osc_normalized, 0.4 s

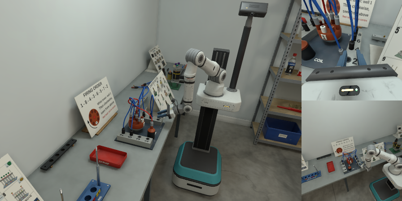R 392 -368 888, 15 -89 -43, -96 -24 17, 29. Base. Camera 1761 -61 1716, -86 -24 -45, -30 95 6

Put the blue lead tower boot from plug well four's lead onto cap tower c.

[0.346, 0.137, -0.024, 0.132, -0.062, -0.451, 0.52, 0.000, 0.000, 0.000]
